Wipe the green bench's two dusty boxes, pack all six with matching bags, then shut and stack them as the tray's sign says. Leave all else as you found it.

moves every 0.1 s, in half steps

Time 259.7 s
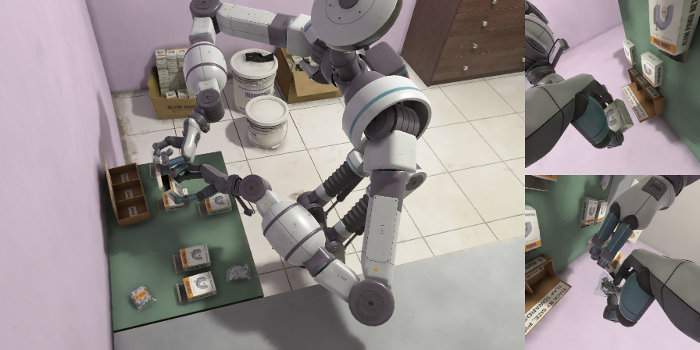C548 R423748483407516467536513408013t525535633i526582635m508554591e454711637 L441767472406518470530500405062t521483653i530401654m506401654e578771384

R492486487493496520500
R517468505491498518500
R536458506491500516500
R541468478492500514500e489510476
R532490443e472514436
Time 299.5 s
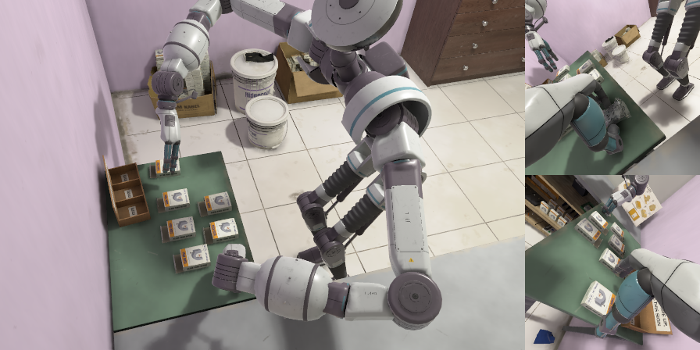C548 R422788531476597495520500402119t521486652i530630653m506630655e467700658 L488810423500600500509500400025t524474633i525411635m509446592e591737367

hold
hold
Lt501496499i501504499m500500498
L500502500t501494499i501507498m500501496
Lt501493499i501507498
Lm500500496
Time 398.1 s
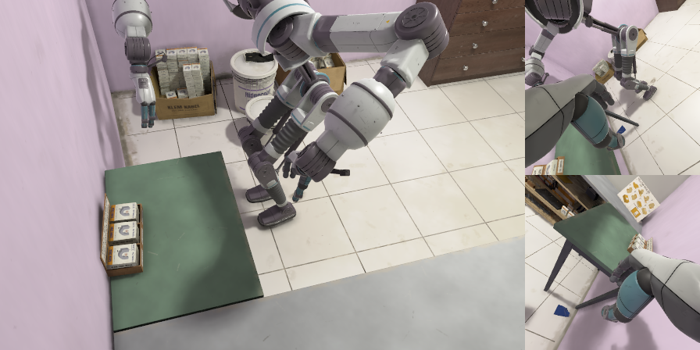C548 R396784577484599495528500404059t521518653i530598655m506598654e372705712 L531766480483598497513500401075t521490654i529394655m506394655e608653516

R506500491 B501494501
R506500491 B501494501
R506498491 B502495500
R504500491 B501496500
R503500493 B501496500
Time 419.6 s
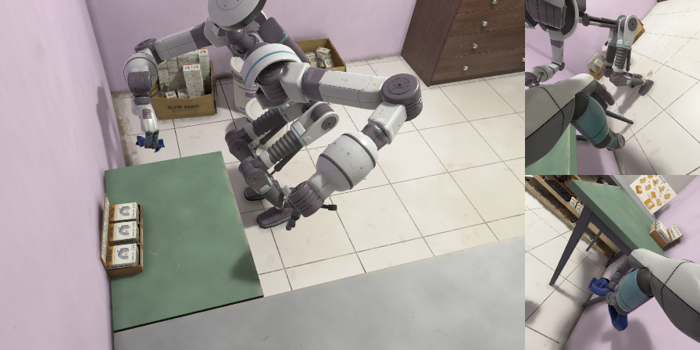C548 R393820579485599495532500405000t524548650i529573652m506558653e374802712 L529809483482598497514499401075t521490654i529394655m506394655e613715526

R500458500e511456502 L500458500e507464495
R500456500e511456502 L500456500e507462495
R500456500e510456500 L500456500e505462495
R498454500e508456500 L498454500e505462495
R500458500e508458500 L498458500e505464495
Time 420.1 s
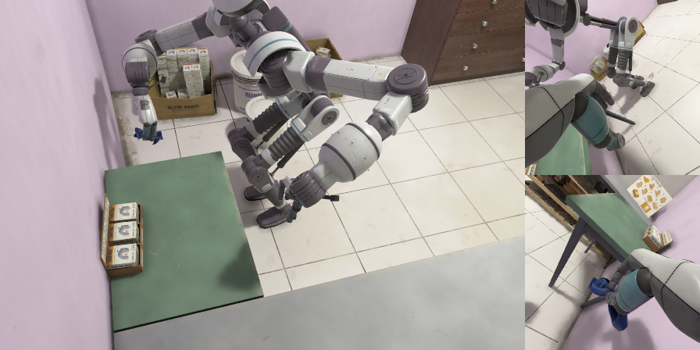C548 R393809579485599495532500405000t524548650i529573652m506558653e377791712 L529798483482598497514499401075t521490654i529394655m506394655e615706525

R500456500e508458500 L500456500e505462495
R500456500e508456500 L500456500e505462495
R500452500e506454501 L500452500e506460497
R500456500e506456499 L500454500e504460497
R500454500e506458499 L500454500e504462497
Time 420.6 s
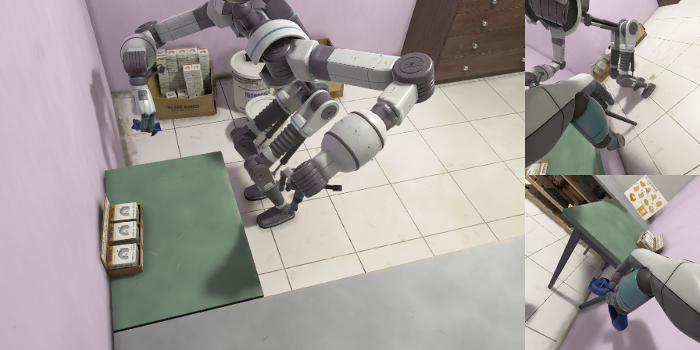C548 R393798579485599495532500405000t524548650i529573652m506558653e379780712 L529787483482598497514499401075t521490654i529394655m506394655e616696524

R500454500e506458499 L498454500e504464497
R500454500e506458499 L498456500e504462497
R500458500e506460499 L500456500e504462497
R500458500e506460499 L500456500e504462497
R500456500500500498500e506460499 L500456500e504464497
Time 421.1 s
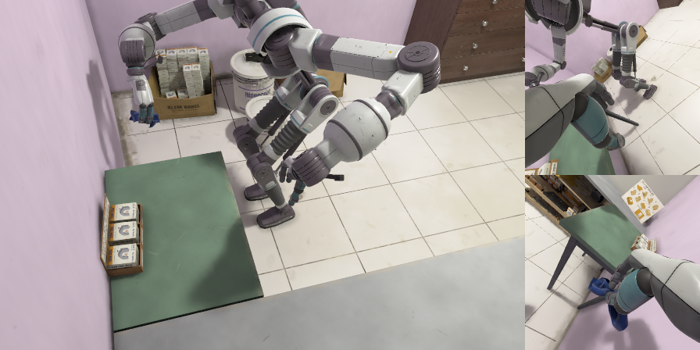C548 R393787579485599495532500405000t524548650i529573652m506558653e380769712 L529775483482598497514499401075t521490654i529394655m506394655e617686524

R500458500e508462499 L500458500e503464495
R500464500e510464498 L500462500e503464495
R500470500e510466500 L502468500e503464493
R500478500e510474500 L502476500e501470494
R500486500e508488499 L500484500502500500500e499480494
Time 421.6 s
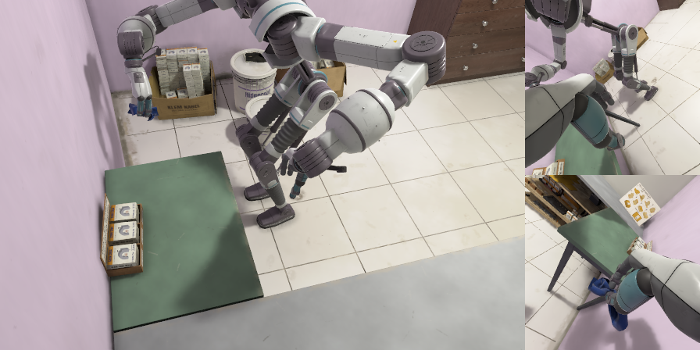C548 R393779579486599495532500405000t524548650i529573652m506558653e382761712 L529767483482598497514499401075t521490654i529394655m506394655e618677523

Re506500497 L500492500
R500498500
hold
hold
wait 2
R500498500502500500500
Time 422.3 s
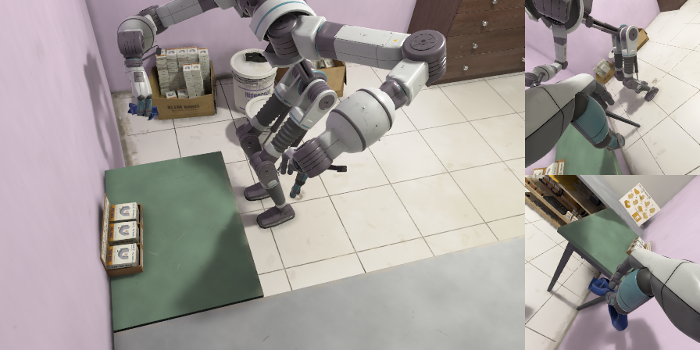C548 R393779579486599495532500405000t524548650i529573652m506558653e383761712 L529767483482598498514500401075t521490654i529394655m506394655e618676522

hold
R500500490
R499502460
R498502427
R498504401
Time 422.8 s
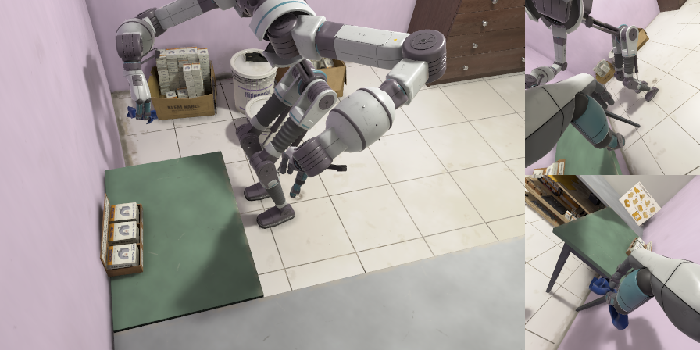C548 R393779572487599496532500405000t524548650i529573652m506558653e382761704 L529766484482598498514500401075t521490654i529394655m506394655e618676523

R498506391
R499506386
R499504388
R499504388
R497504389
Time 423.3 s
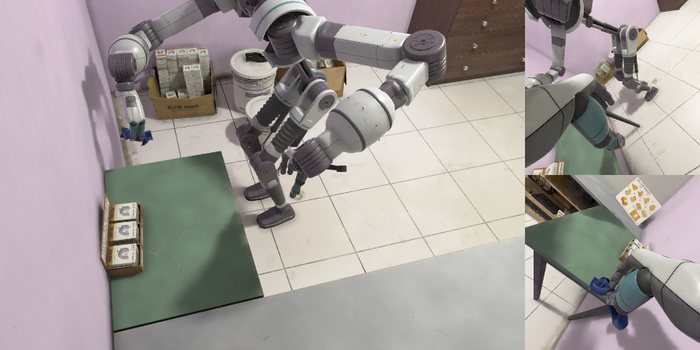C548 R393780544487599497532501405000t524548650i529573652m506558653e382761677 L529766483482598498514500401075t521490654i529394655m506394655e618676522

R497504387498502500500
R497508389e516482401
R498518392e521482406
R498528403
R497536421
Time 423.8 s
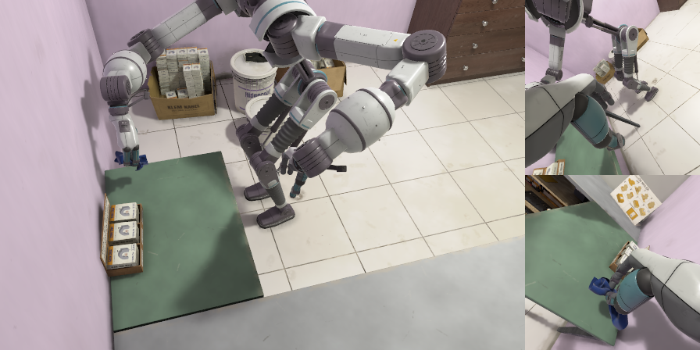C548 R392784517488599497531501405000t524548650i529573652m506558653e387757652 L529766483482598498514500401075t521490654i529394655m506394655e618676522

R499544439
R500552455
R500554467
R499548484
R499540494
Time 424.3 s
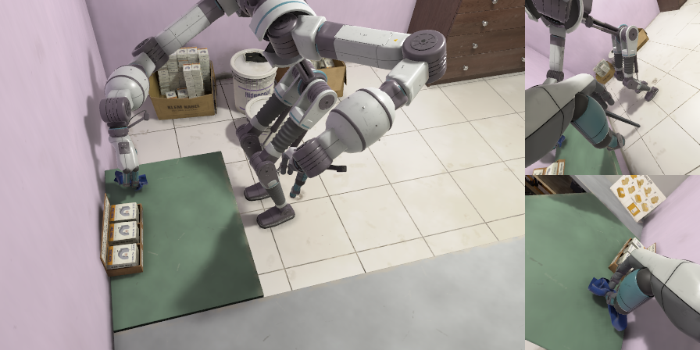C548 R392796506487599497531501405000t524548650i529573652m506558653e393760643 L529767483482598498514500401075t521490654i529394655m506394655e618676522

R500534498
R500528500m501498498
R500516500t498497501i500504501m500507500
Rt497487503i500509503m500519502
Rt497482503i500512502m500522501
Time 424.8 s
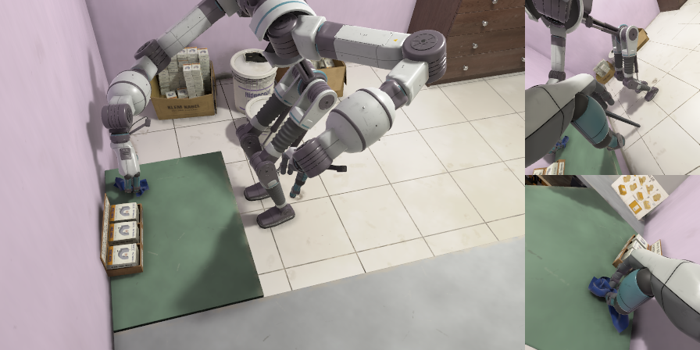C548 R392802505487599496531500405006t523545651i529578653m506566653e395763643 L529766483482598498514500401075t521490654i529394655m506394655e618676522

Rt498485502
Ri500504500m500512500
hold
hold
hold
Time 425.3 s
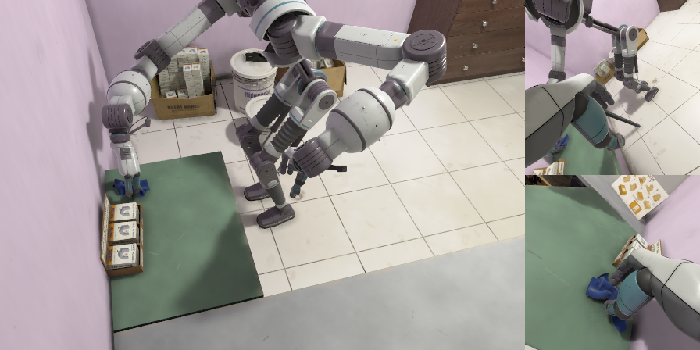C548 R392802505487599496531500405036t521530653i529586654m506586654e395763643 L529766483482598498514500401075t521490654i529394655m506394655e618676522

hold
R500480502
R499460506
R500442510e479474506
R503440518
R510438531
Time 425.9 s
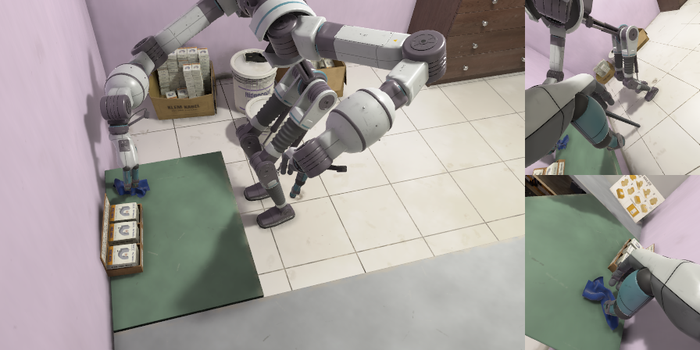C548 R392792507487599496531500405036t521530653i529586654m506586654e391759644 L529767483482598498514500401075t521490654i529394655m506394655e618676523

R521442547
R533450567
R542458582
R547462587
R547462589
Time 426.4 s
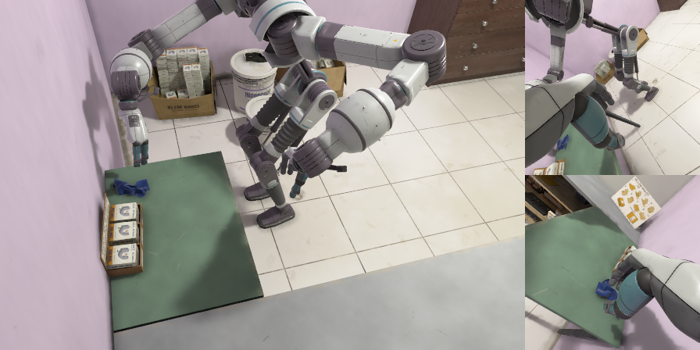C548 R401780524486599495531500405036t521530653i529586654m506586654e386759658 L529766483482598498514500401075t521490654i529394655m506394655e618676523

R547464587
R546466585e483496560
R541468576e485494552
R532474563
R519486537
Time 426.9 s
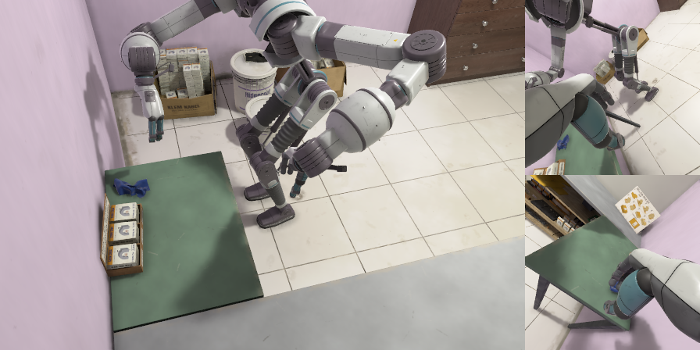C548 R411771544486599495531499405036t521530653i529586654m506586654e382759672 L529766483482598498514500401075t521490654i529394655m506394655e618676523

R509496515
R502500500
hold
hold
hold
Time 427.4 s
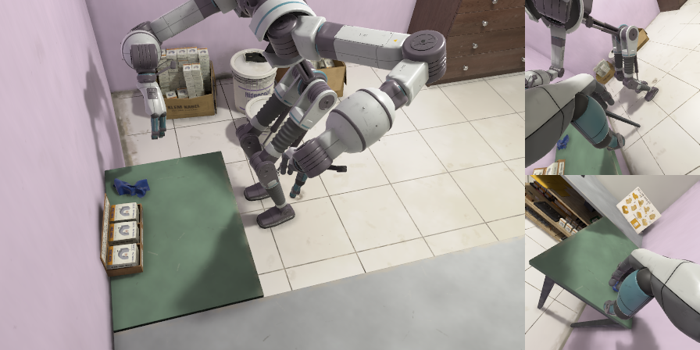C548 R412770546487599496531500405036t521530653i529586654m506586654e382759673 L529767483482598498514500401075t521490654i529394655m506394655e618676523

hold
hold
hold
hold
hold
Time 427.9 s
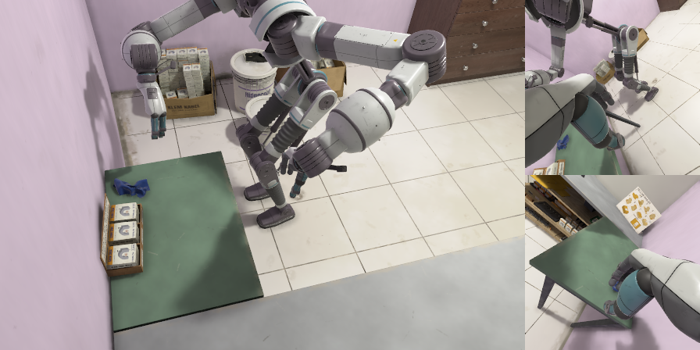C548 R412770546487599496531500405036t521530653i529586654m506586654e382759673 L529766483482598498514500401075t521490654i529394655m506394655e618676523

hold
hold
hold
hold
hold
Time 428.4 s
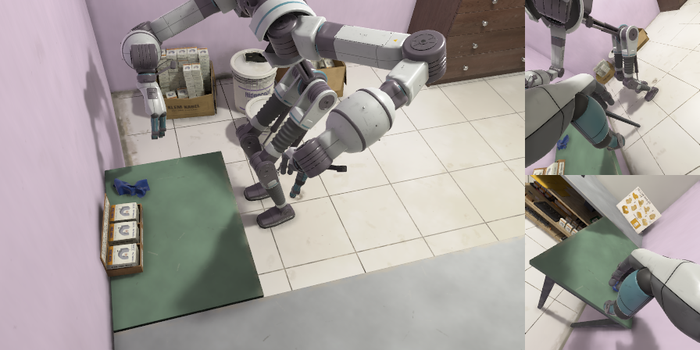C548 R412770546487599496531500405036t521530653i529586654m506586654e382759673 L529766483482598498514500401075t521490654i529394655m506394655e618676523

done
